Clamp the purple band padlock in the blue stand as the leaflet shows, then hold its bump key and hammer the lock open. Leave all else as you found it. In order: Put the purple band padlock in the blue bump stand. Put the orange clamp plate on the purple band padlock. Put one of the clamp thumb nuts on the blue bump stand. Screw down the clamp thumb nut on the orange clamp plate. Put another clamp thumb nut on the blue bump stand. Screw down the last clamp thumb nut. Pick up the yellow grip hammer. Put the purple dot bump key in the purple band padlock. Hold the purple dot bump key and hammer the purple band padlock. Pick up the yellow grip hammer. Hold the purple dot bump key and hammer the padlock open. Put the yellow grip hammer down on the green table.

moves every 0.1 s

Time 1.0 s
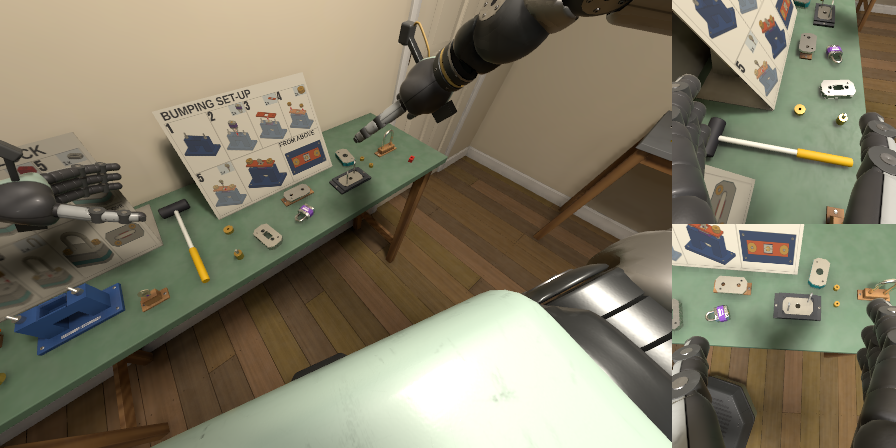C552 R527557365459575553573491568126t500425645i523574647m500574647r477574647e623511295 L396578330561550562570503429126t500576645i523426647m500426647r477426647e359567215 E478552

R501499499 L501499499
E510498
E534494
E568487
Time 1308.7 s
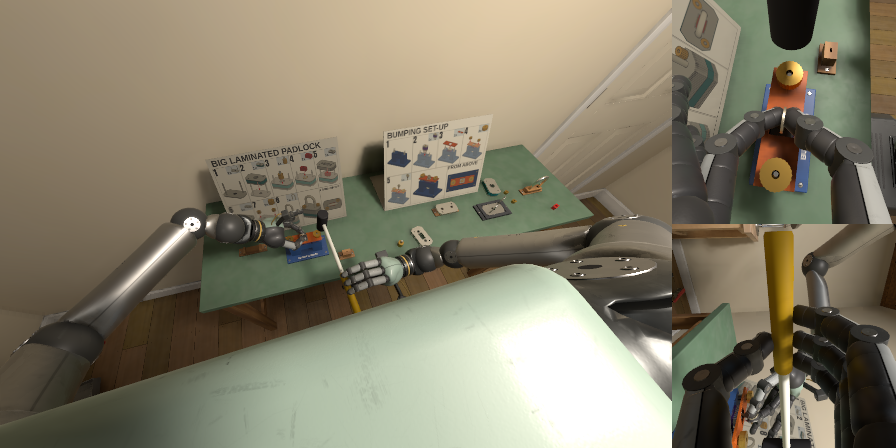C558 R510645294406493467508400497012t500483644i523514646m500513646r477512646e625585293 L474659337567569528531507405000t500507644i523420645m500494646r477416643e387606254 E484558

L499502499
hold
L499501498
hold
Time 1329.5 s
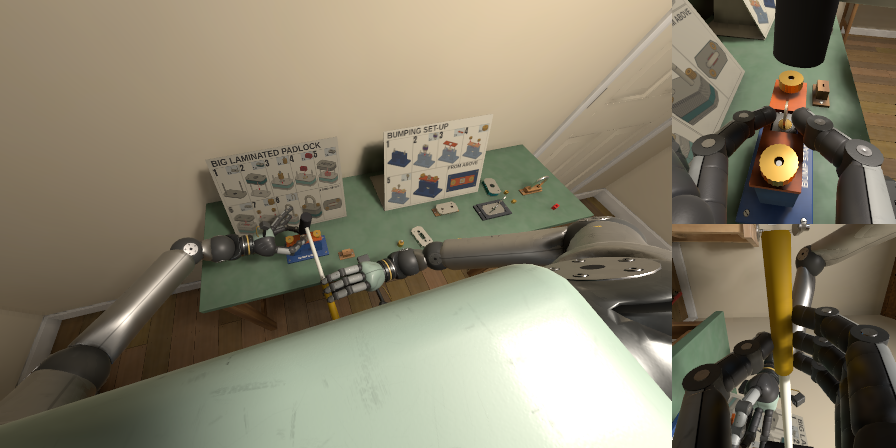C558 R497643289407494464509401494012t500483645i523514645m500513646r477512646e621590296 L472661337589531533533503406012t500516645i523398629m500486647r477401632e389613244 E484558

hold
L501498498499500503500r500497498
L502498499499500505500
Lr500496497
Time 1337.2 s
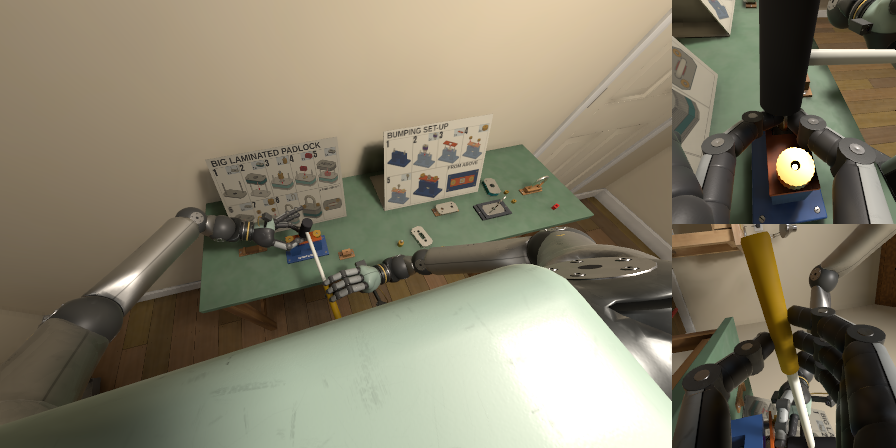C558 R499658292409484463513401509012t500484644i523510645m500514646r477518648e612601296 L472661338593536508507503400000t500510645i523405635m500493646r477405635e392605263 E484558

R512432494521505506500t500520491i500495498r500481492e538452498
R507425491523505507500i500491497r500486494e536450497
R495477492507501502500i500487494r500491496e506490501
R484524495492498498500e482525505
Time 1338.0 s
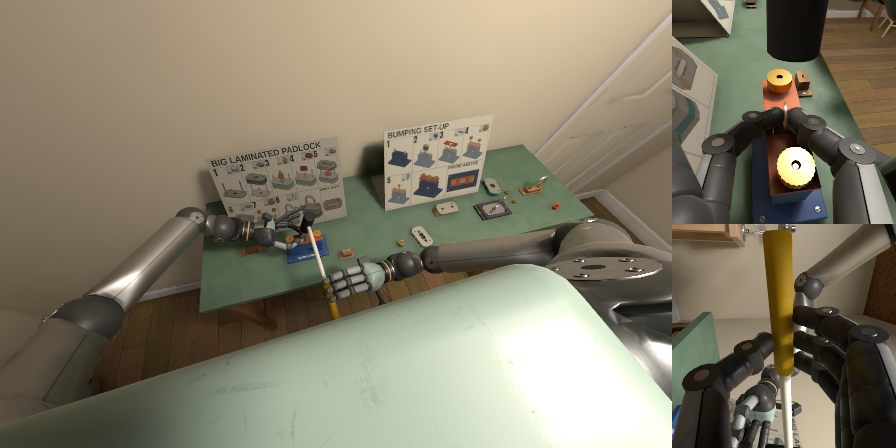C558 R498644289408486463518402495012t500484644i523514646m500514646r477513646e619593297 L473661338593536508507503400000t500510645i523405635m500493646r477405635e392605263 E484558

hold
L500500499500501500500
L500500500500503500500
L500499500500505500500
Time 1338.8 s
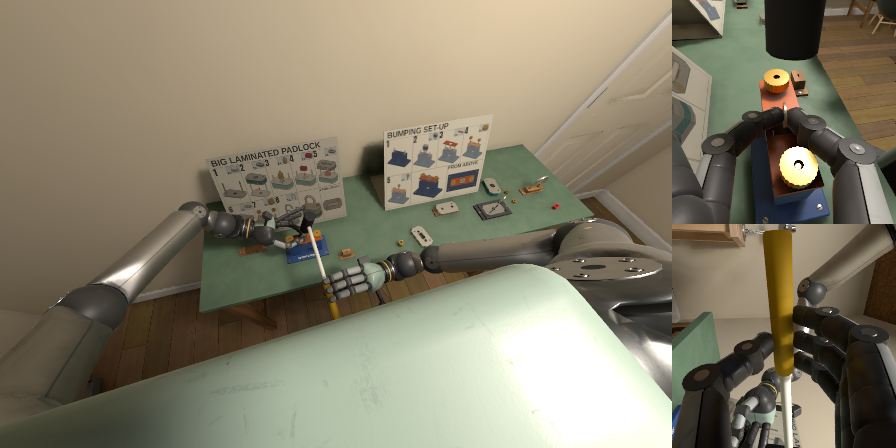C558 R498644289408486464517402495012t500484644i523514646m500514646r477513646e618593297 L472661338593536503502503400000t500510645i523405635m500493646r477405635e393603268 E484558

R490453495516502501500
R475439492520504503500i500487495r500491496
R465441490519504505500
R477477493507501503500
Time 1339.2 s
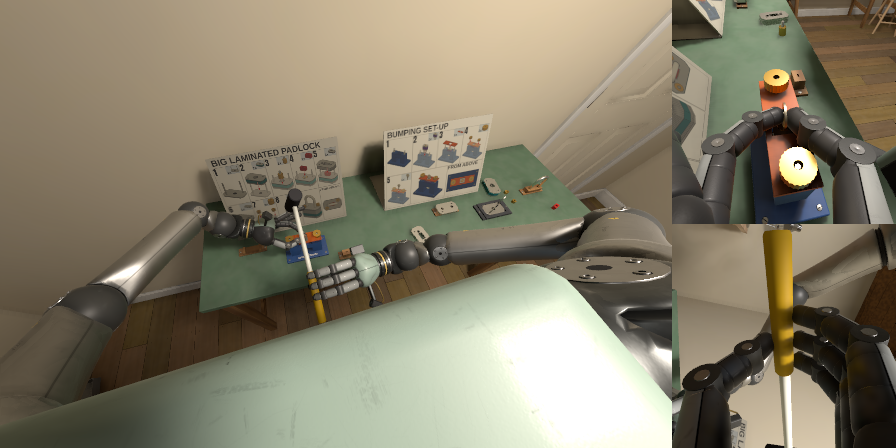C558 R488621287407491465520407469012t500484644i523514646m500513646r477513646e622585298 L472661338593536503502503400000t500510645i523405635m500493646r477405635e393603268 E484558

R497523498493498498500
R516560506482496494500 L500499500
R526579512475495492500e481525501
R530588515472494491500
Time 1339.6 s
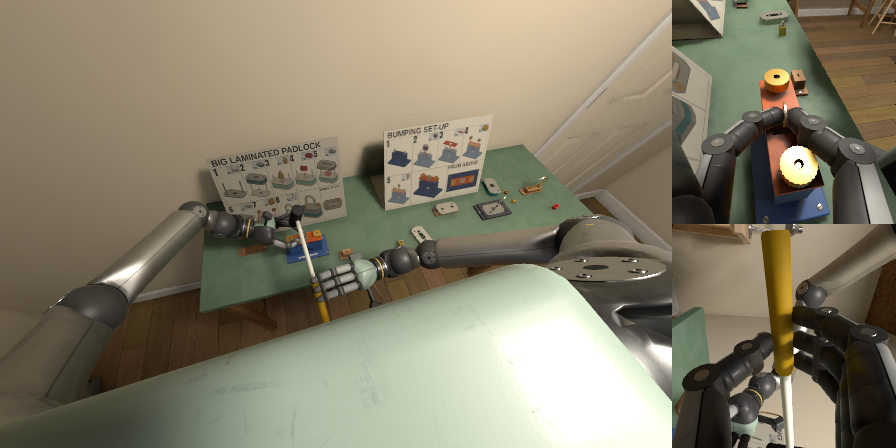C558 R492642289408490463514401492012t500484644i523514646m500513646r477513646e617593298 L472661338593536503502503400000t500510645i523405635m500493646r477405635e393603268 E484558

R527554511483496494500 L500499499
R519481501506501501500i500490496r500488496
R515429494523505506500i500494498r500483494
R508429491522505507500i500489496r500488495
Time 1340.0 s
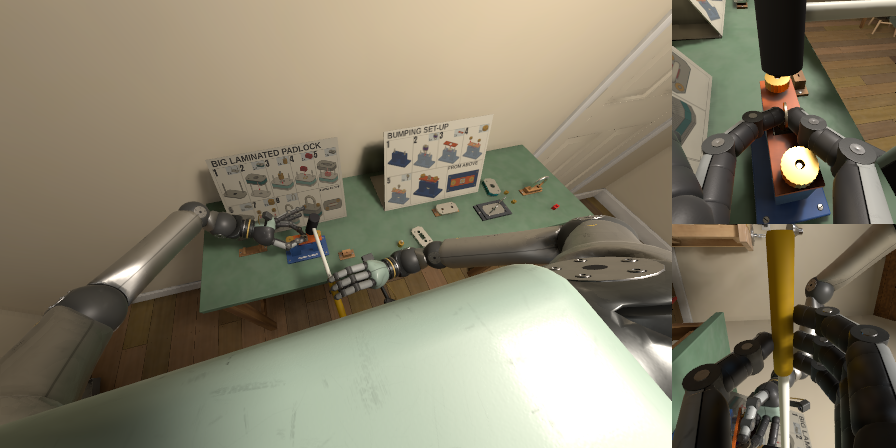C558 R502642291408490463514401491012t500484644i523515646m500513646r477512646e622588296 L473661338593536503502503400000t500510645i523405635m500493646r477405635e394603268 E484558

R493485493505501502500i500487495r500491497
R481532496490498497500 Lt500497499
R484530498490498497500r500489496
R494510499497499499500
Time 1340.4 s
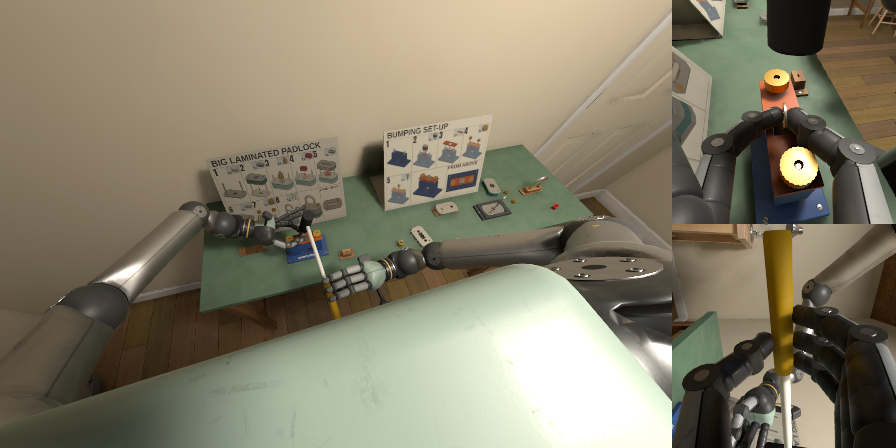C558 R497643289408490463513401494012t500484644i523514646m500513646r477512646e619591297 L473661338593536503502503400000t500510645i523405635m500493646r477405635e394603268 E484558

R500500498
Lm500501500
hold
hold
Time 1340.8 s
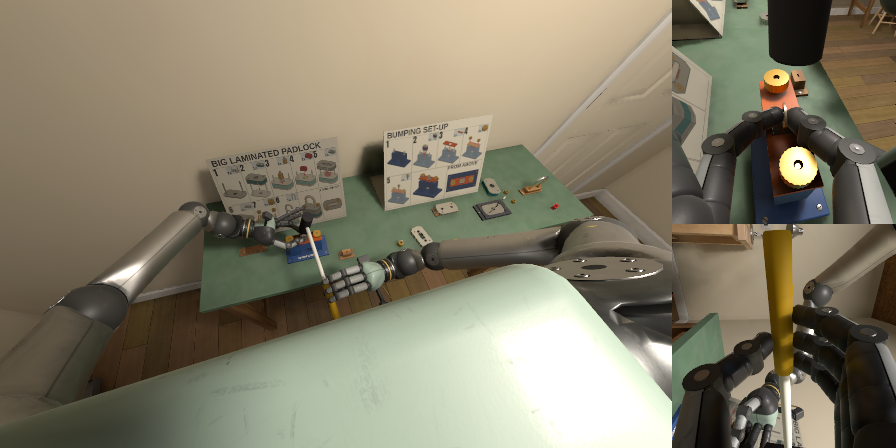C558 R497644289408490462513401494012t500484644i523514646m500513646r477512646e619591297 L472661338593536503502503400000t500510645i523405635m500493647r477405635e393603268 E484558

R498484498506502501500
R496462496513504502500
R484446493518504504500e513476503
R468442491520504505500
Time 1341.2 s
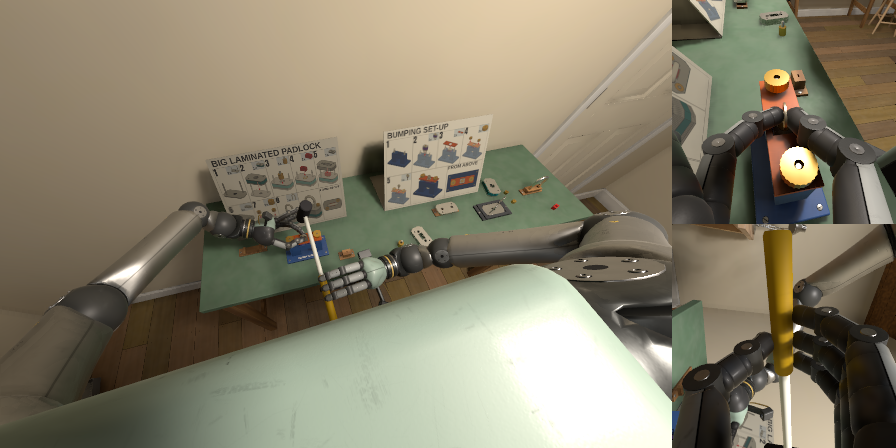C558 R494630288407493465515404478012t500484644i523514646m500513646r477512646e623584297 L472661338593536503502503400000t500510645i523405635m500493647r477405635e393603268 E484558

R473469493511502503500
R492512496496499499500 Lm500502499
R511551504484497495500
R523575512477495493500
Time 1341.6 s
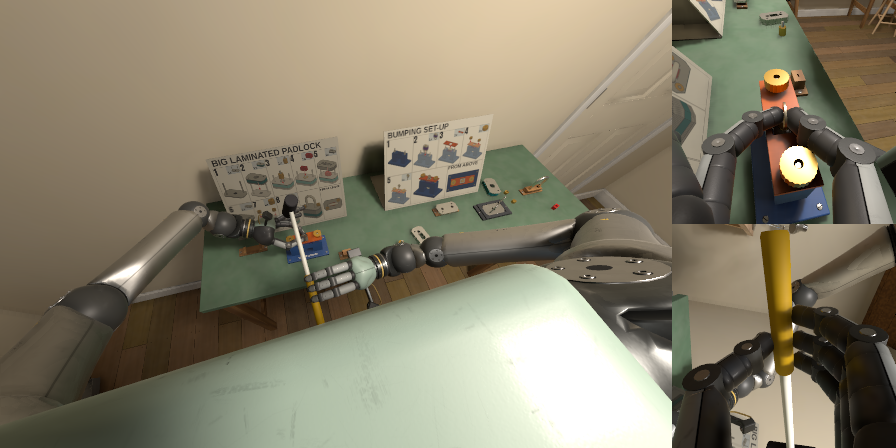C558 R490632288407494465514403479012t500484644i523514646m500513646r477513647e621588298 L473661338593536503502503400000t500510645i523405635m500493647r477405635e394603268 E484558

R528585516473494491500
R526569513478495492500
R520505504498500499500
R515442495518504505500i500495498r500481492e534457495
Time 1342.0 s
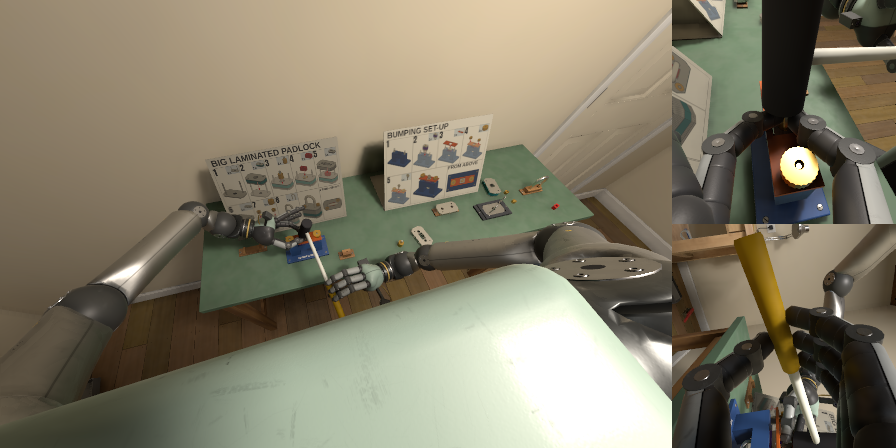C558 R500654292408491462508400504012t500484644i523511645m500513646r477516648e616595297 L472661338593536503502503400000t500510645i523405635m500493646r477405635e394603267 E484558

R511419490525506507500i500493497r500484493e540443493
R497463491511503504500i500487495r500491496e513479498
R483520494494498498500e483523506
R483530498491497497500
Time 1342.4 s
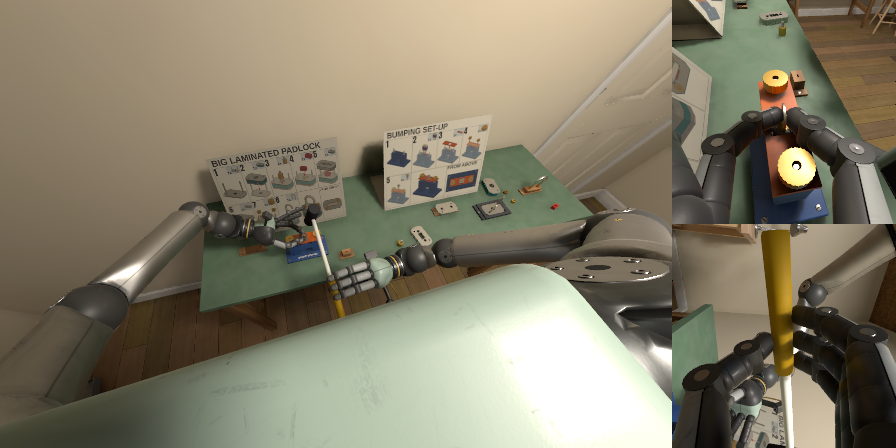C558 R500640290407493464511401489012t500484644i523514646m500513646r477513646e622586297 L472661339593536503502503400000t500510645i523405635m500492647r477405635e393603269 E484558

R491513500496499499500
hold
hold
R501499498
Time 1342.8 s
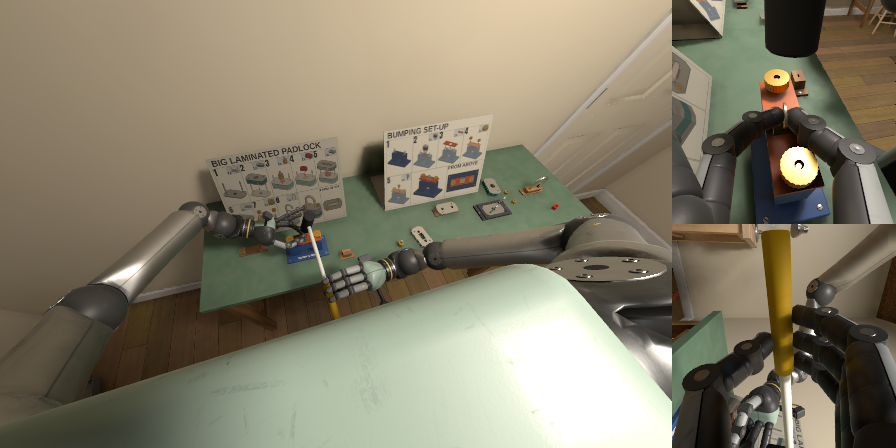C558 R498643290407493463511401493012t500484644i523514646m500513646r477513646e620590297 L472661338593536503502503400000t500510645i523405635m500493646r477405635e393603268 E484558

hold
L500499499500501500500
L500499500500504500500
L500499500501505500500
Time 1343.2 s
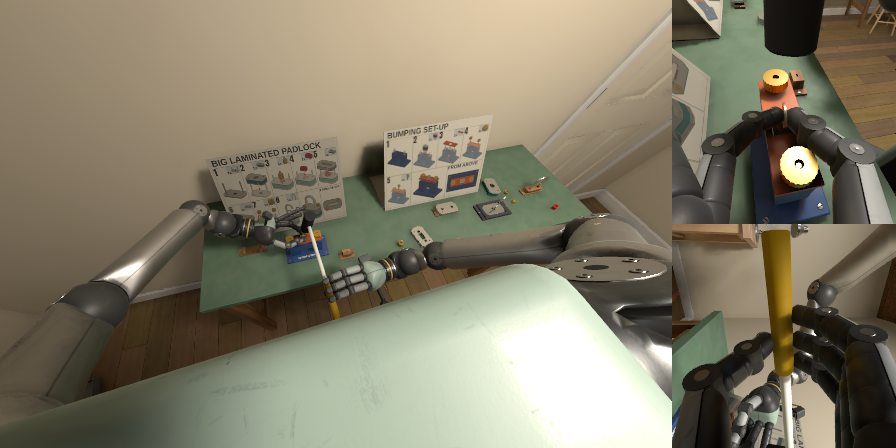C558 R498643290407493463510401493012t500484644i523514646m500513646r477513646e620590297 L472661338593536500499503400000t500510645i523405635m500493646r477405635e395602270 E484558

hold
L500499499500501500500
Lm500501500
hold
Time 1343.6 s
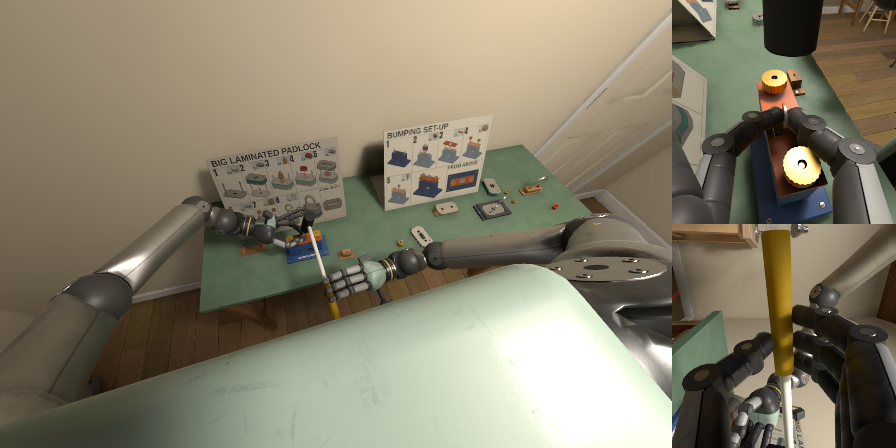C558 R498643290407493463511401493012t500484644i523514646m500513646r477513646e620590297 L472661338593536498497503400000t500510645i523405635m500493646r477405635e395601272 E484558

R498489498504500501500
R495469496510501502500
R485450493516503503500
R468438491520504505500
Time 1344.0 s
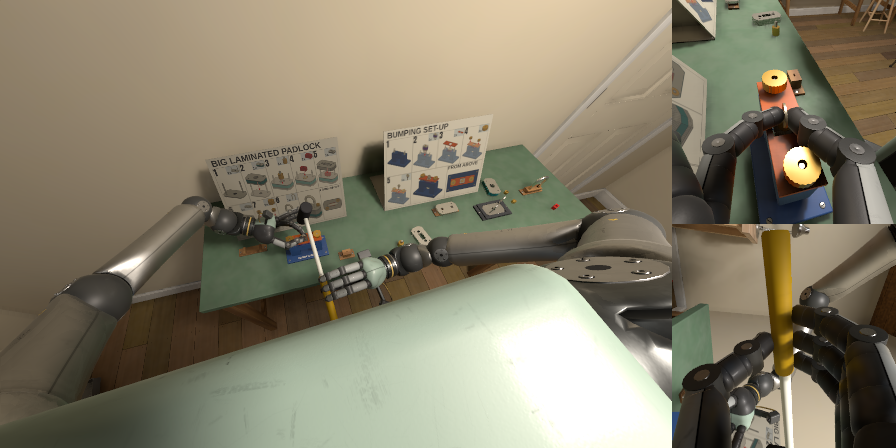C558 R495632288407495464513403480012t500484644i523514646m500513646r477513646e623584297 L472661338593536498497503400000t500510645i523405635m500493647r477405635e395601272 E484558

R465452491516503505500
R484497494501500500500
R505539501488497496500 Lm500502499
R522569509479495493500e486520503
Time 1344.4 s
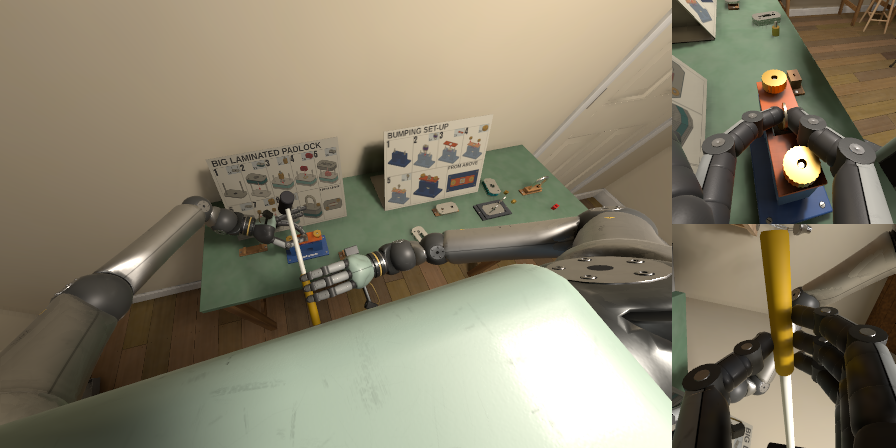C558 R488628287407496464513404475012t500484644i523513646m500513646r477513646e621587299 L473661338593536498497503400000t500510645i523405635m500492647r477405635e396601273 E484558

R530583514474495492500e480526504
R530582516474495491500
R525526508492498497500
R518452498515503504500i500493497r500484494
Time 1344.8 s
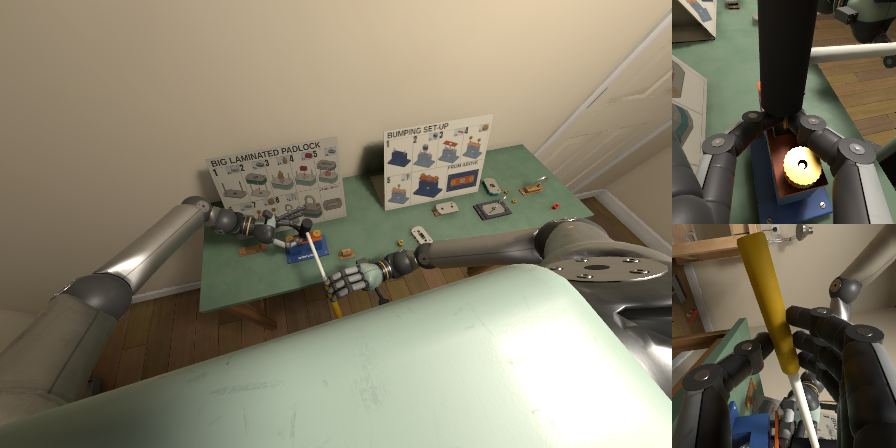C558 R500654292409493460505400504012t500484644i523511645m500513646r477516647e615594299 L472661338593536498497503400000t500510645i523405635m500493646r477405635e395601272 E484558

R515416492526506508500
R501451491515503505500i500487495r500490497
R483516493495499498500
R479536497489497497500
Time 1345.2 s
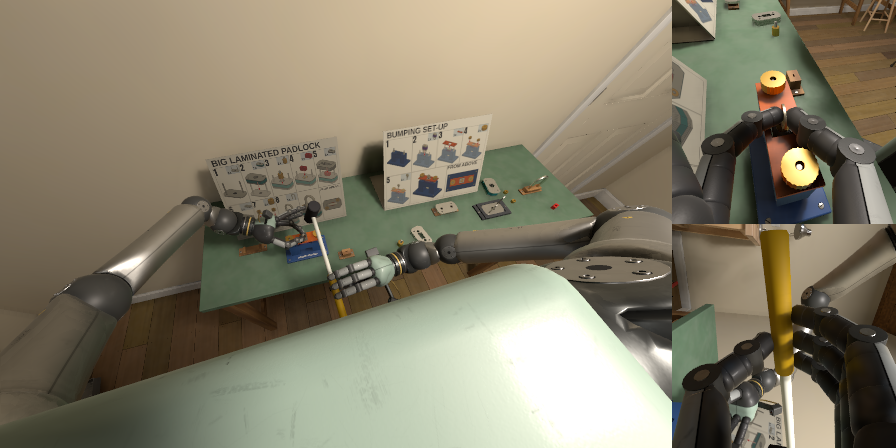C558 R500638290407496463509401487012t500484644i523513646m500513646r477513647e623584297 L472661339593536498497503400000t500510645i523405635m500492647r477405635e395601273 E484558

R489519499494498499500
R498503499
Lt500497499m500502499
hold
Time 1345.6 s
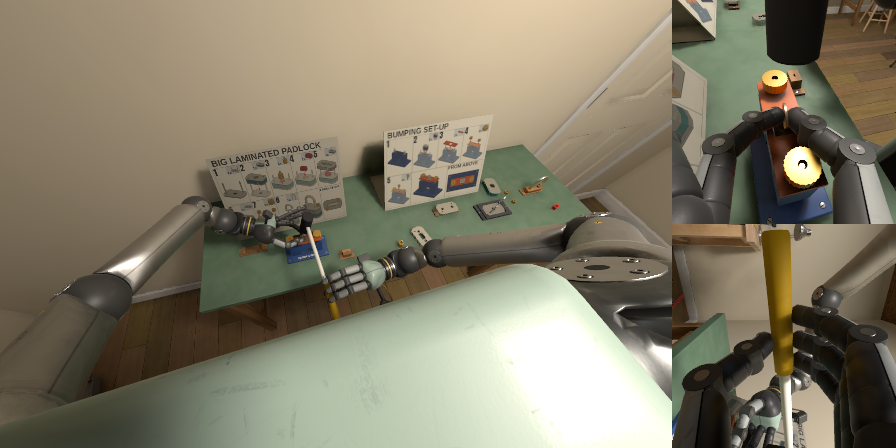C558 R498643289408495462509401493012t500484644i523514646m500513646r477512647e620589298 L473661338593536498497503400000t500510645i523405635m500493646r477405635e395601272 E484558

hold
R499478499507502503500 Lm500503499
R495456497514503506500
R478443492519504507500e508482503 Lm500502499
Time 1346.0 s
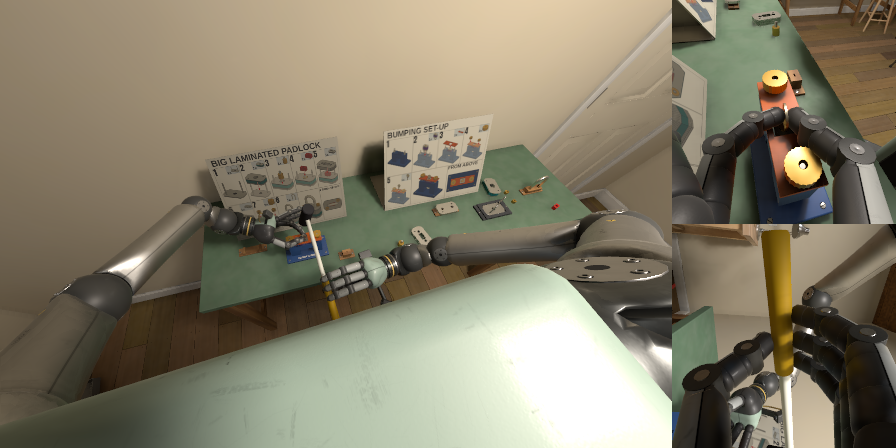C558 R497634289407495463512402483012t500483644i523514646m500513646r477512647e624585296 L473661338593536498497503400000t500510645i523405635m500493646r477405635e395601272 E484558

R464448490517503506500
R475481493506501503500
R497524498493498498500
R516559506482496494500i500489496r500488495
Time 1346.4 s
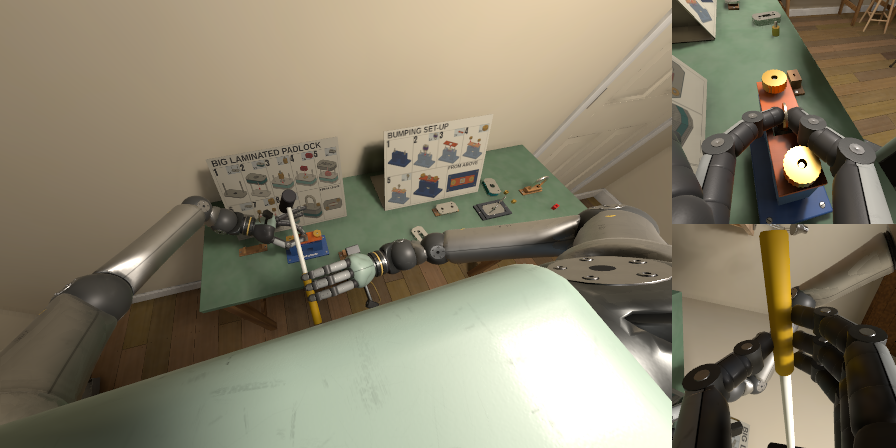C558 R488627287407495464515404475012t500483644i523513646m500513646r477513647e622586299 L473661338593536498497503400000t500510645i523405635m500493646r477405635e396601272 E484558

R526577513476495492500
R531587517473494491500
R528557513482496494500
R521487502504501500500e515481499
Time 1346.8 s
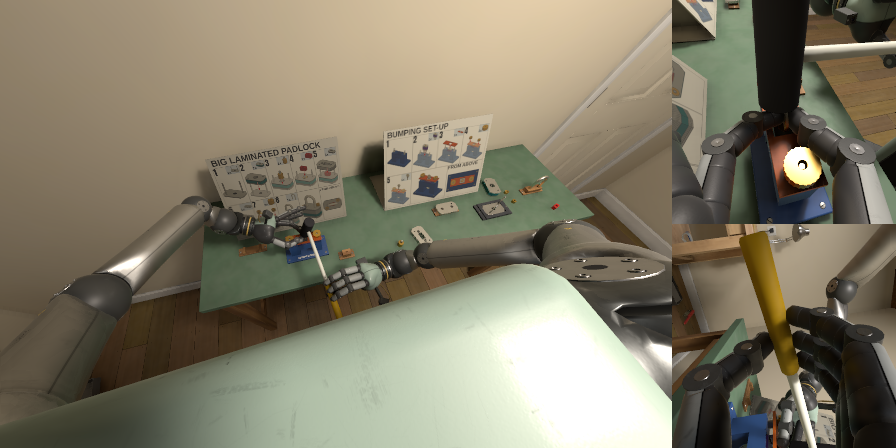C558 R500657293409491460506401508012t500484644i523510645m500513646r477517648e613597299 L472661338593536498497503400000t500510645i523405635m500493646r477405635e395601272 E484558

R516432494521505506500t500520491i500495498r500481492e540448493
R511424491523505507500i500491496r500486493
R493475491508502502500i500488495r500490496
R478524494492498498500
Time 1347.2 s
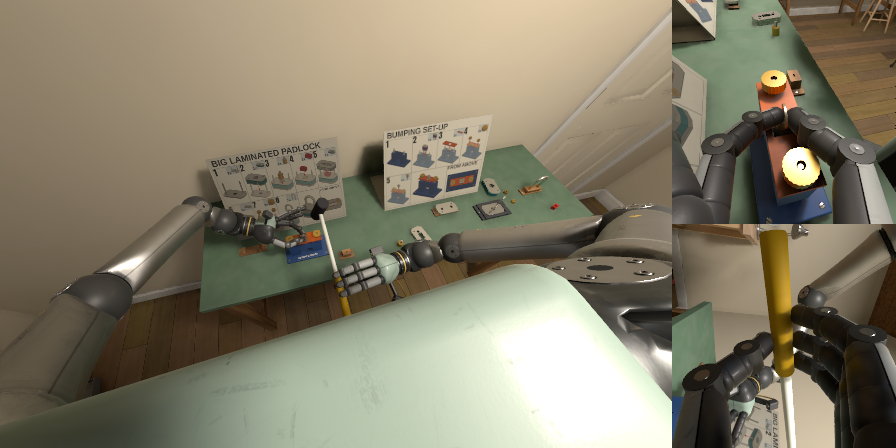C558 R503636291407495463511402484012t500484644i523513646m500513646r477513646e625582297 L472661339593536498497503400000t500510645i523405635m500493646r477405635e395601273 E484558

R481529497490498498500
R493509500 L499500500m500503499
hold
Lm500501500
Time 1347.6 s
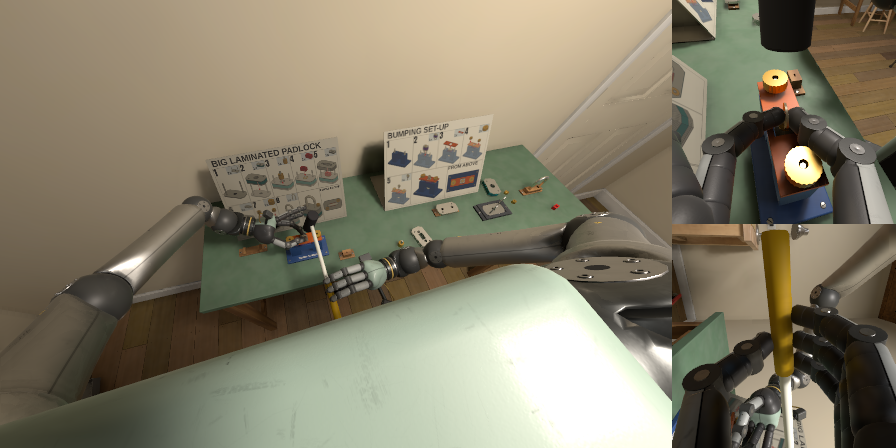C558 R499643290408493462510401494012t500483644i523514646m500513646r477512647e620589297 L473661338593536498497503400000t500511645i523405635m500494646r477405635e396601272 E484558

hold
hold
L500500498500498500500t500494498i500503502m500506498r500502502
L500499497500494500500i500505504m500507497r500504503
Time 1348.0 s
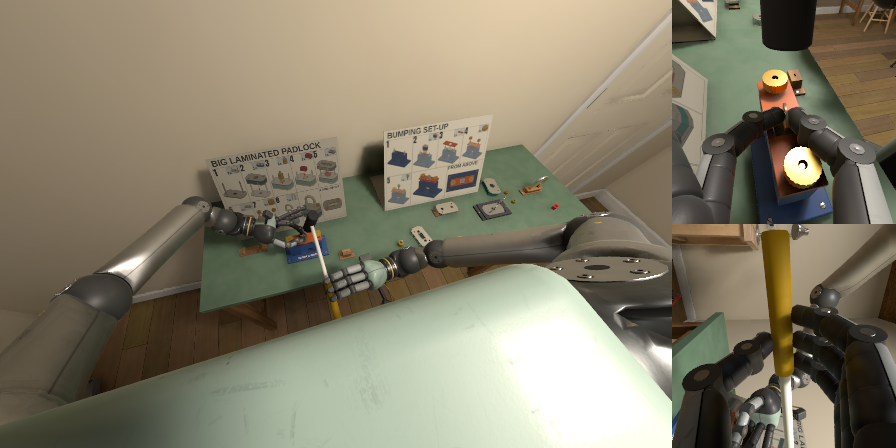C558 R499643290408493462510401494012t500483644i523514646m500513646r477512647e620589297 L473661338593536499498503400000t500510645i523405636m500494646r477405635e395601271 E484558

L499499497500494500500t500493497i500507504m500508496r500507504
Li500507504r500507504
Li500505503r500507504
Li500507504r500506503
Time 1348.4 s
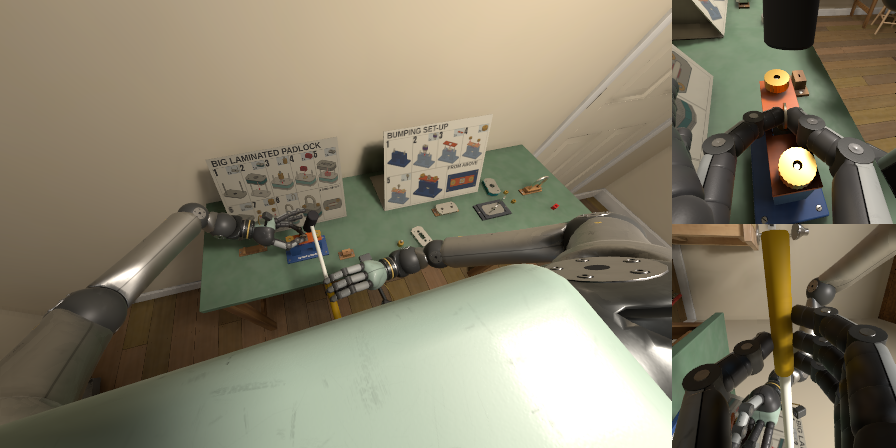C558 R499643290408493462510401494012t500483644i523514646m500513646r477512647e620589298 L472661338593536504503503400000t500509645i523413640m500494646r477413640e393603267 E484558

Li500507504r500506503
hold
Li500504502r500504502
Lt500490496i500502500m500514494
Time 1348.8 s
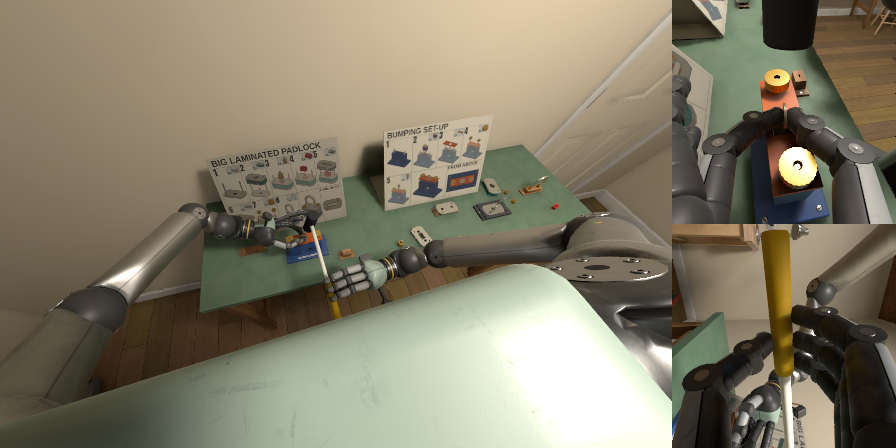C558 R499643290408493462510401494012t500483644i523514646m500513646r477512647e620589298 L472661338593536504503503400000t500509645i523421645m500494646r477420643e393603267 E484558

Lt500488494i500501500m500517491r500502502
Li500501500r500502501
Lt500488494r500502501
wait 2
Lt500485493m500520489
Lt500479489m500529482r500499500
Lt500479488m500530481
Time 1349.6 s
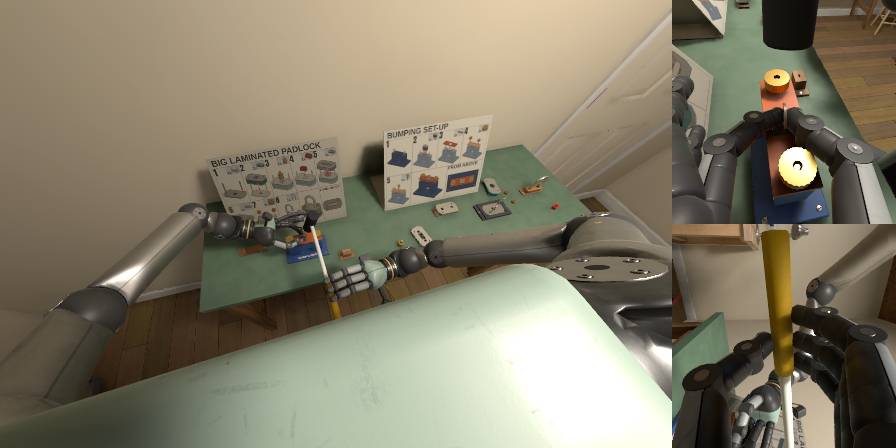C558 R499643290408493462510401494012t500483644i523514646m500513646r477512647e620589298 L472661338593536504503503400000t500508644i523422645m500494646r477422645e393603267 E484558

Lt500479488r500501500
hold
hold
R509499501
R519499504
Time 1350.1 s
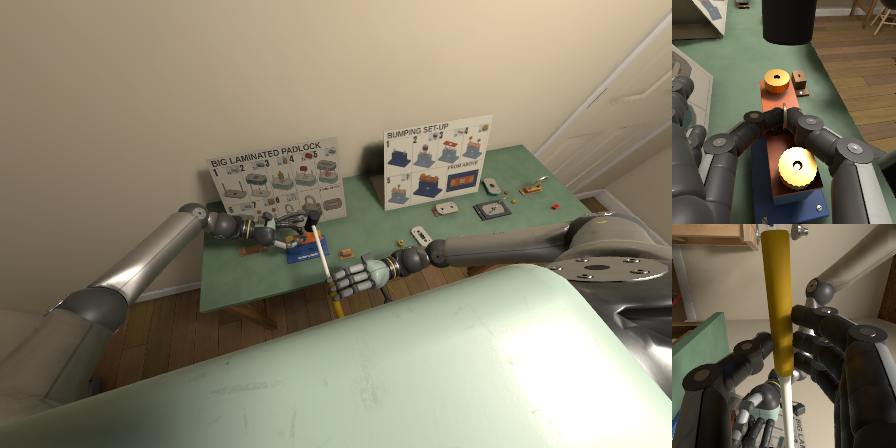C558 R501643291408493462510401494012t500483644i523514646m500513646r477512647e621588297 L473661338593536504503503400000t500508644i523422645m500495645r477423645e393603267 E484558

R527500506
R533500507501499500500
R537501511501499498500
R540503517501499496500
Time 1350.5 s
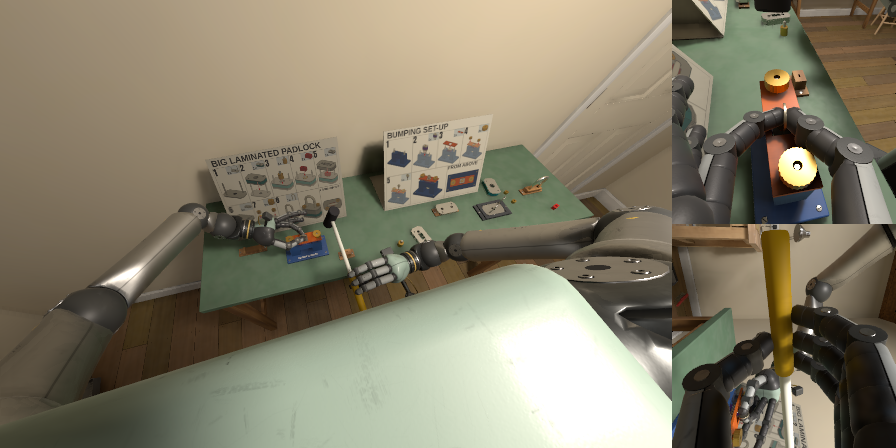C558 R516644295408496461507400493012t500483644i523514646m500513646r477512647e626581295 L472661338593536504503503400000t500508644i523422645m500495645r477423645e393603267 E484558

R540506521501499494500
R539508524501499493500
R540509525501499492500
R539509524501498492500
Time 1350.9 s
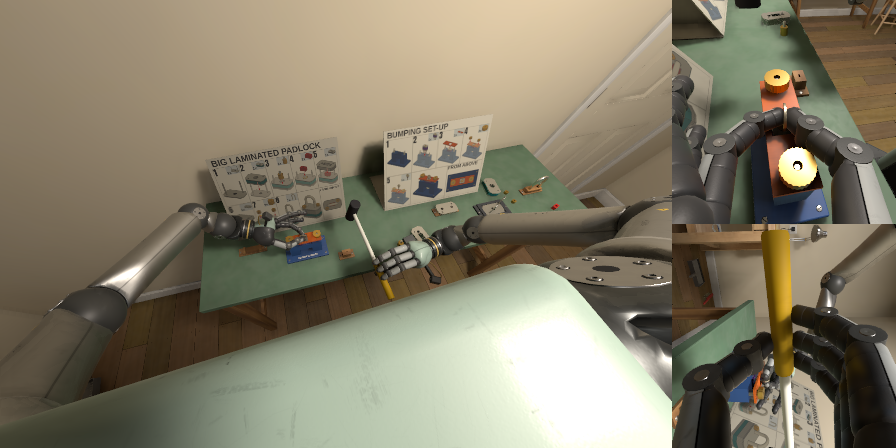C558 R535648306409507460496400493012t500483644i523514646m500513646r477512647e629573295 L472661338593536504503503400000t500508644i523422645m500495645r477423645e393603267 E484558

R539509525501498492500 L499499499
R537509525501499492500
R533510530500499492500
R525510535499499493500
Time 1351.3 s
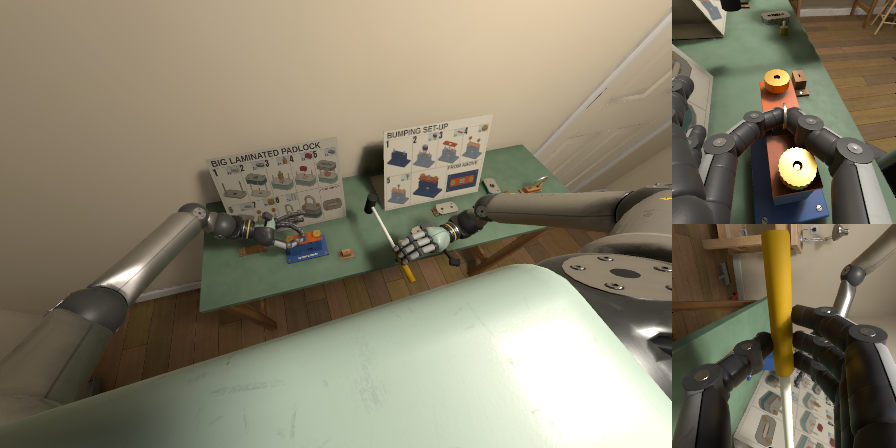C558 R550653319410517459485401493012t500483644i523514646m500513646r477512647e628570299 L472661338593536504503503400000t500508644i523422645m500495645r477423645e393603267 E484558

R510510541497501495500
R498510545495502497500
R492509546495503498500e470515531
R490509547495503498500e467514530
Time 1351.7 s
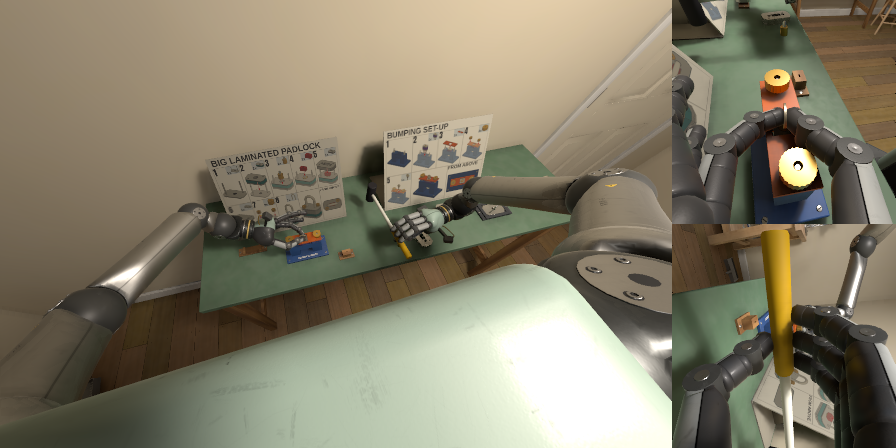C558 R551657339410518461480402501012t500483644i523514646m500513646r477512647e617575310 L472661338593536504503503400000t500508644i523422645m500495645r477423645e393603266 E484558

R490510545496503497500e462516529
R489512543497503495500e459517527
R489516528501501490500e473507518
R489519511505499484500
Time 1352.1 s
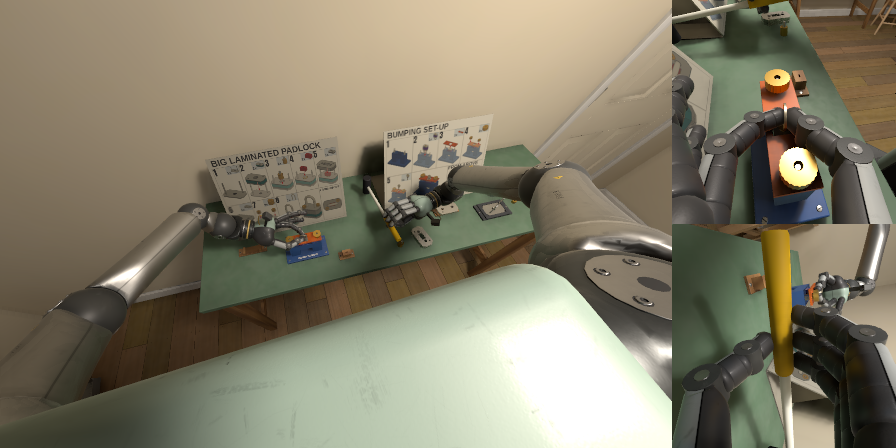C558 R547664354412527462469405504012t500483644i523514646m500513646r477512647e603580320 L473661337593536504503503400000t500508644i523422645m500495645r477423645e393604266 E484558

R491516501509499482500
R493513497511499483500
R493511496511499483500
R492509496512499483500m500490496r500488494
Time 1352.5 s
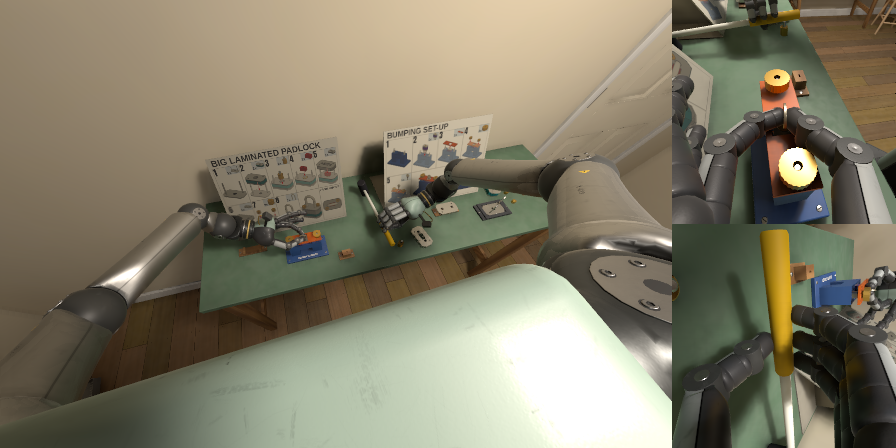C558 R544671354423554467445417490012t500483644i523513646m500513646r477513647e608575319 L472661338593536504503503400000t500508644i523422645m500495645r477423645e393603266 E484558

R492507497512499483500
R492507497511499483500
R492507496509499482500
R492506497509500482500
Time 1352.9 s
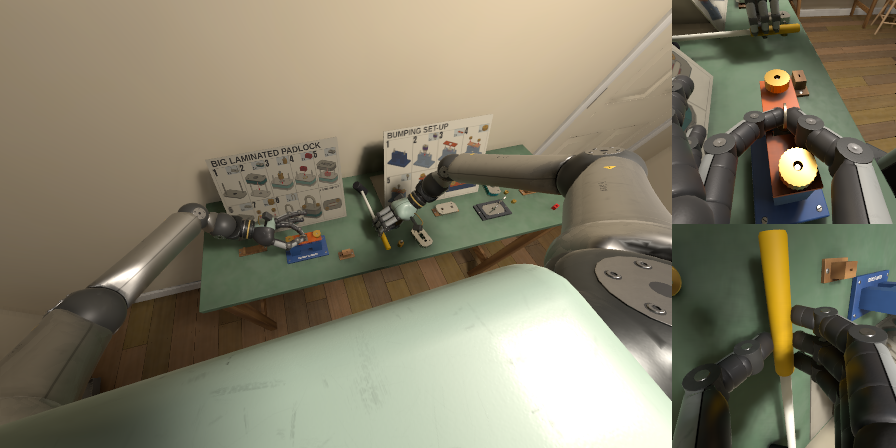C558 R541675353441577475426436478012t500483644i523513646m500513646r477513647e613570317 L472661338593536504503503400000t500508644i523422645m500495645r477423645e393603267 E484558

R491505497509501482500
R492505496508501482500
R492504497507501481500
R491504497506501480500
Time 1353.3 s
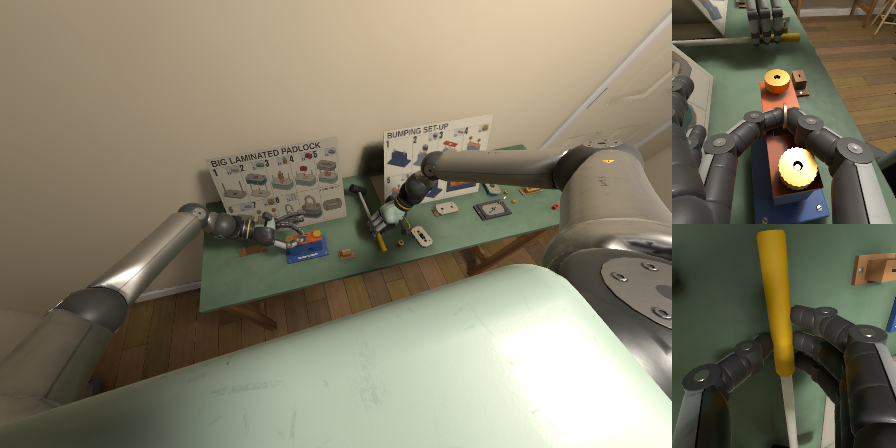C558 R539678352464592485411462474012t500483644i523513646m500513646r477513647e611569319 L472661338593536504503503400000t500508644i523422645m500495645r477423645e393603267 E484558

R491503497505501481500
R492503496505501481500e471500521
R494502497504501483500e469499521
R494501498503501484500
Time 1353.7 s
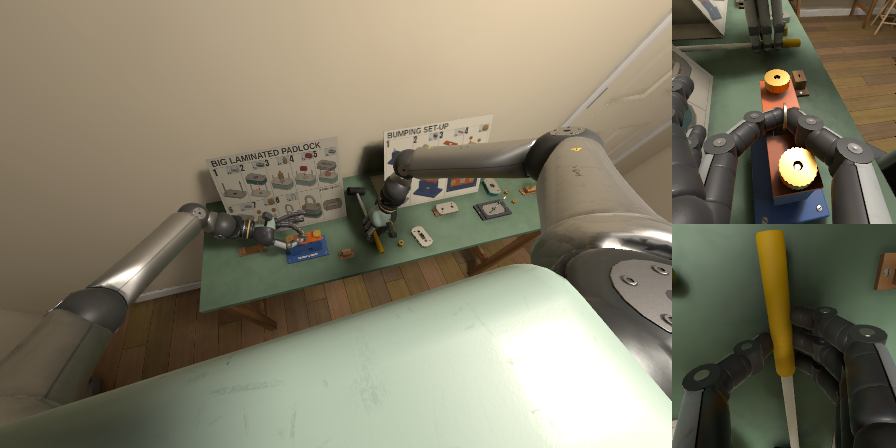C558 R536680351490599492404489474012t500484644i523513646m500513646r477513647e601568327 L473661338593536504503503400000t500508644i523422645m500495645r477423645e393603266 E484558

R495501497503500485500
R496501497502500487500
R496501498501501489500
R496500499501501491500
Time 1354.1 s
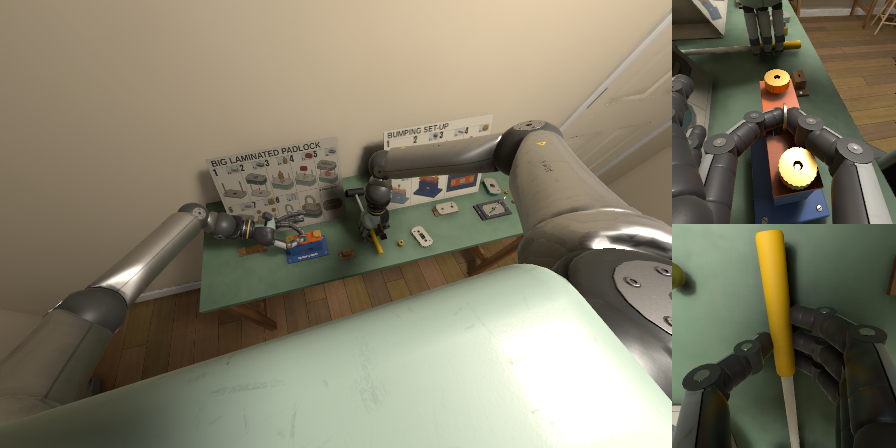C558 R535680351509599495404507474012t500484644i523513646m500513646r477513646e588569333 L473661338593536504503503400000t500508644i523422645m500495645r477423645e393603266 E484558

R497499498501500492500
R498499498501500494500
hold
R500499499500500499500
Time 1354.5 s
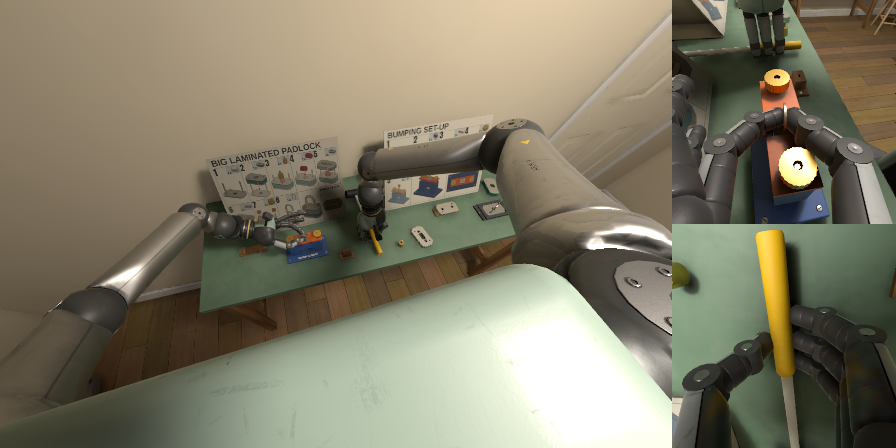C558 R535680351516599496404514474012t500484644i523513646m500513646r477513646e582570335 L473661338593536504503503400000t500508644i523422645m500495645r477423645e393604266 E484558

hold
hold
R500500499500501498500
R499500499501501496500
